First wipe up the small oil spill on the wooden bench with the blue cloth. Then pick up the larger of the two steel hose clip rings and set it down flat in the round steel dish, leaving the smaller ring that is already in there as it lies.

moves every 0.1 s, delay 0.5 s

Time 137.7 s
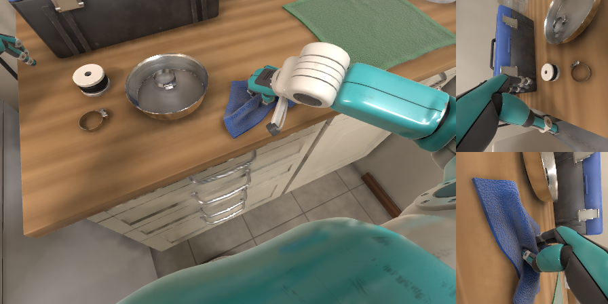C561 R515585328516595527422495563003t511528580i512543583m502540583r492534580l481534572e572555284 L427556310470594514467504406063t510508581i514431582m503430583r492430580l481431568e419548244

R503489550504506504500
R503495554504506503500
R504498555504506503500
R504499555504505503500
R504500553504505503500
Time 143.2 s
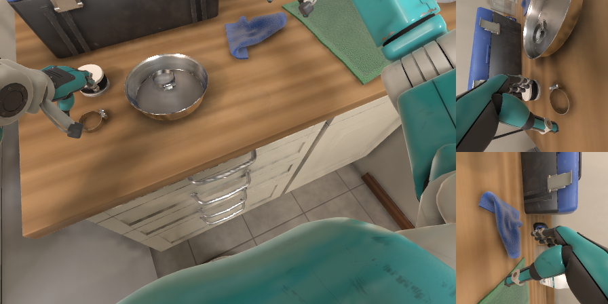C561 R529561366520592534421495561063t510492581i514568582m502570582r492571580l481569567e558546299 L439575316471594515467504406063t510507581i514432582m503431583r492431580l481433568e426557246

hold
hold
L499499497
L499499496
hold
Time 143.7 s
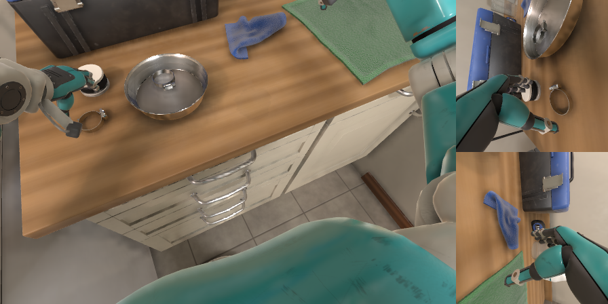C561 R532558363520592533421495561063t510492581i514568582m502570582r492571580l481569567e562545297 L439575316471595515467504406063t510507581i514432582m503431583r492431580l482433568e426557246

hold
hold
L499508499500494500500
L498517499500490500500
L498520498500492500500
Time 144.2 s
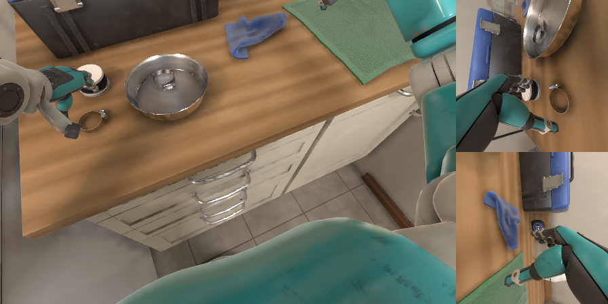C561 R532558363520592533421495561063t510492581i514568582m502570582r492571580l481569567e562545297 L439575315471595515467504406063t510507581i514432582m503431583r492431580l482433568e425557245

L499519498
L499516498
L499512498
L500506498
hold
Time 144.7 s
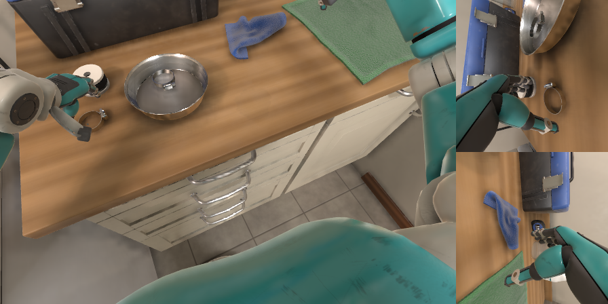C561 R532558363520592533421495561063t510492581i514568582m502570582r492571580l481569567e561545297 L438579315470595512475504403063t510507581i514432582m503431583r492431580l482433568e426559245

hold
Lt500494501i500505501m500506500r500506500l500505502
Lt500485501i500514501m500512500r500512500l500511504
Lm500512500r500512500l500511503
L499500499t501488500i500510500m500512500r500512500l500504501
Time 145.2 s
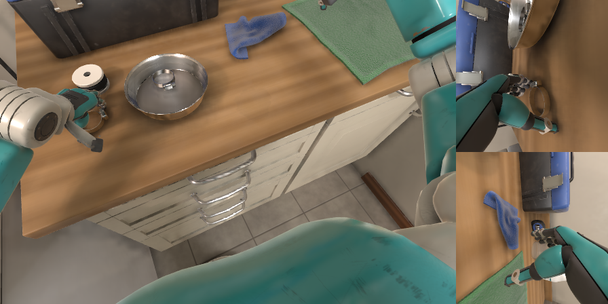C561 R532558363520592533421495561063t510492581i514568582m502570582r492571580l481569567e561545297 L438586315470595512476504403063t510507581i514432582m503431583r492431580l482433568e428562244

Lt502498500i500499500m500501500r500505500l500501499
Lt502491500i500504500m500504500r500505500l500502499
Lt502487499i500506499m500504499r500504500l499503499
Lr500502500l499500499
Li500505499m500504499r500503500l499501498
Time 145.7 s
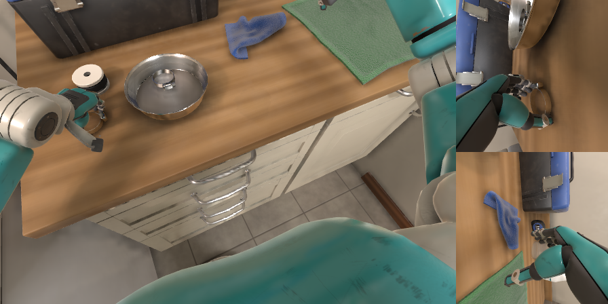C561 R532558363520592533421495561063t510492581i514568582m502570582r492571580l481569567e561545297 L438585315470595512476504403041t508495582i514444583m503444583r492444580l482446573e428562244

Lt502488499i500505500m500504500l500501499
hold
Lr500501500l500501500
L500495498501501500500m500505499r500501500
L500484498501502500500
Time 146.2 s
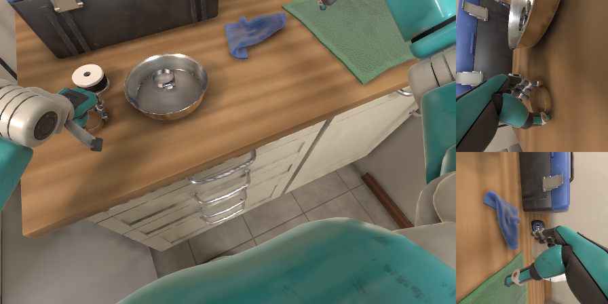C561 R532558363520592533421495561063t510492581i514568582m502570582r492571580l481569567e561545298 L438585315470595511476504403036t508493582i514447583m503446582r492450580l482449573e428562244

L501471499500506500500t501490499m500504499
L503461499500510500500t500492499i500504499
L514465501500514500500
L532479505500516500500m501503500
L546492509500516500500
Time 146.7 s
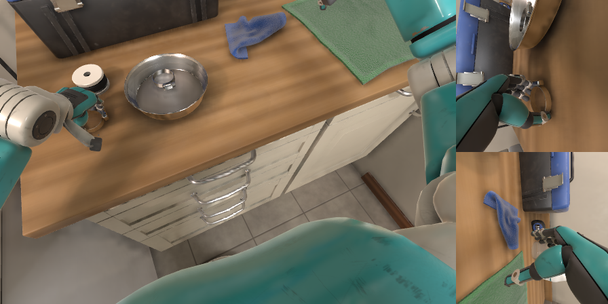C561 R532558363520592533421495561063t510492581i514568582m502570582r492571580l481569567e561545297 L438584315470595512475504403036t509492582i514446583m502446583r492452580l482451572e428561244

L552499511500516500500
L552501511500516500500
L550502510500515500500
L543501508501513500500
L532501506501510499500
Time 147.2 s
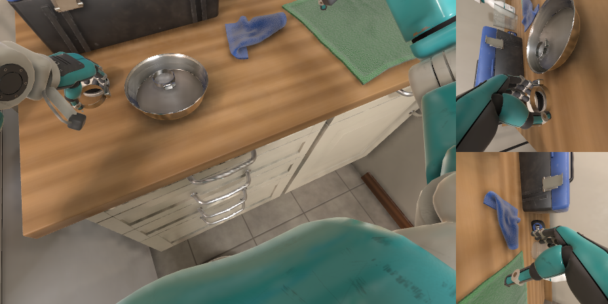C561 R532558363520592533421495561063t510492581i514568582m502570582r492571580l481569567e562545297 L450570318473595519453504412036t509492582i514446582m503447583r492452580l482451572e429556251

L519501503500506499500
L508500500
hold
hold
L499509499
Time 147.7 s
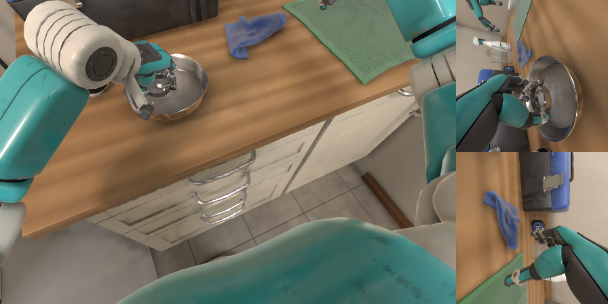C561 R532558363520592533421495561063t510492581i514568582m502570582r492571580l481569567e561545297 L472571324478594525434504425036t509492582i514446582m503447583r492452580l482451572e438555260

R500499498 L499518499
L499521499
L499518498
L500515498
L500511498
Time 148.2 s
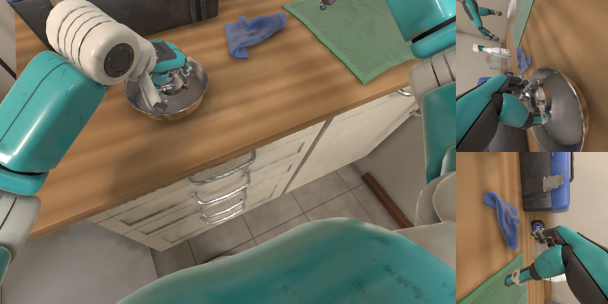C561 R532558363520592533421495561063t510492581i514568582m502570582r492571580l481569567e561545297 L475572325480595525431504428036t509492582i514446582m503447583r492452580l482451572e441556262

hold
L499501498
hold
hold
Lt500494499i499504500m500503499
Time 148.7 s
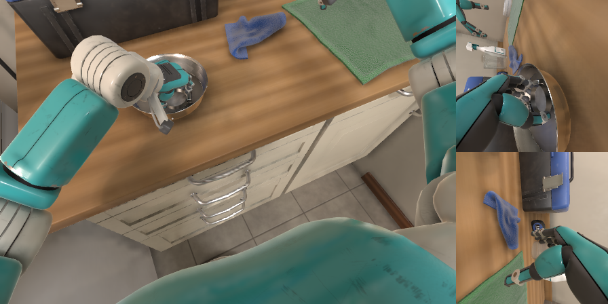C561 R532558363520592533421495561063t510492581i514568582m502570582r492571580l481569567e561545297 L475581325479595525431504428036t509492582i514446582m503447583r492452580l482451572e442559260

Lt500498500i500501500m500501500
Lt500501500i500499500m500499500r500499500l500499500
Lt500503500i500497500m500497500r500496500l500496500
Lt500505500i500495500m500495500r500494500l500495500
Lt501507500i500494500m500494500r500489500l500490499
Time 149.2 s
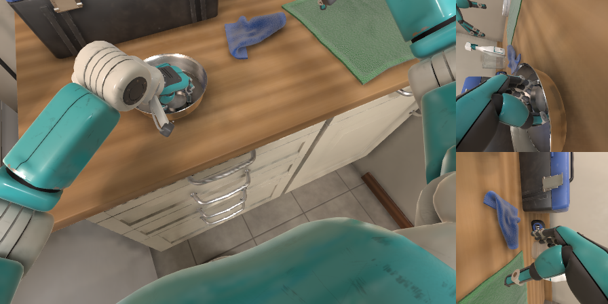C561 R532558363520592533421495561063t510492581i514568582m502570582r492571580l481569567e561545297 L475582325479595525431504428036t509492582i514446582m503447583r492452580l482451572e442560260

Lt502506500i500497500r500491500
Lt502505500
L500498498t502503500m500500499
L500491499t502502500l500499500
L500483499t501500500i500499500m500499500r500499500l500498500
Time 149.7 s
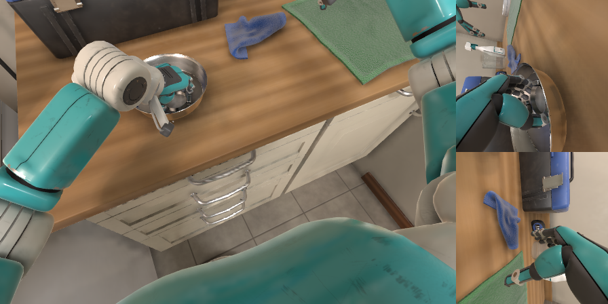C561 R532558363520592533421495561063t510492581i514568582m502570582r492571580l481569567e561545297 L475582325479595525431504428045t508496582i514441583m503442583r492446581l482445572e442560259

L500475498t500498500m500499500
L499471496t500501500i500497500m500497500r500496500l500498499
L495470491r500497500
L491472485t499504500i499496500m500495500r500495500l500495498
L485477477
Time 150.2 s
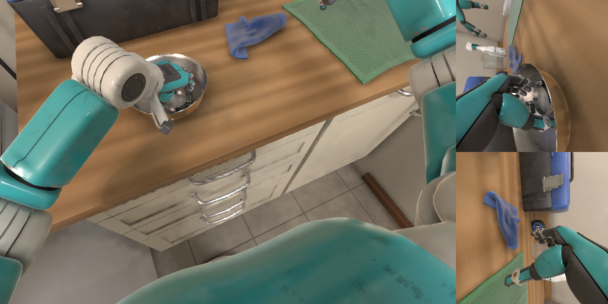C561 R532558363520592533421495561063t510492581i514568582m502570582r492571580l481569567e561545297 L475579325480595525431504428052t510501582i514440583m503440582r492440580l482438571e442558260

L482482470t500504500i500497500m500495500r500495500l500495497
L480484467i500497500
L480485467t500503499i500496499m500497500r500497500l500497498
L483488472m500498500
L487491479i500499500
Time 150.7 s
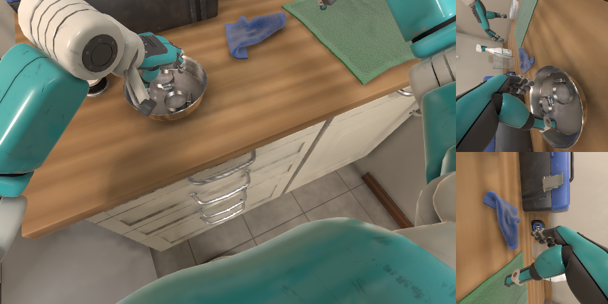C561 R532558363520592533421495561063t510492581i514568582m502570582r492571580l481569567e561545297 L472565320479595525431504428059t510504582i514435583m503435583r492434581l482435570e437554260

L493495488
Ll499498499
hold
hold
hold
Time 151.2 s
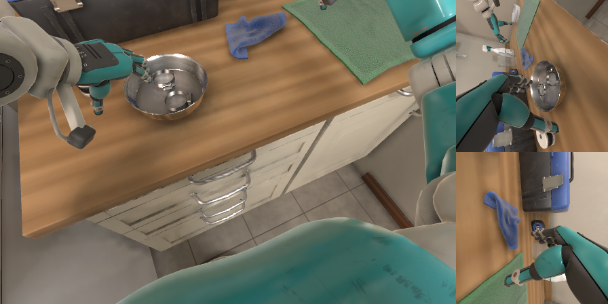C561 R532558363520592533421495561063t510492581i514568582m502570582r492571580l481569567e561545297 L464558306479595525431505428063t510507581i514431582m503431583r492430581l482433569e428553253

hold
hold
hold
hold
hold
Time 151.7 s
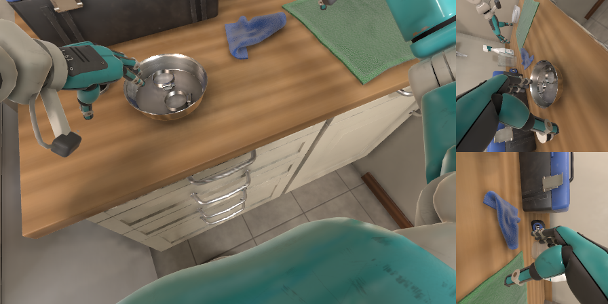C561 R532558363520592533421495561063t510492581i514568582m502570582r492571580l481569567e561545297 L463558305479595525431504428063t510508581i514431582m503430583r492430581l481432568e427553251

hold
hold
hold
hold
hold
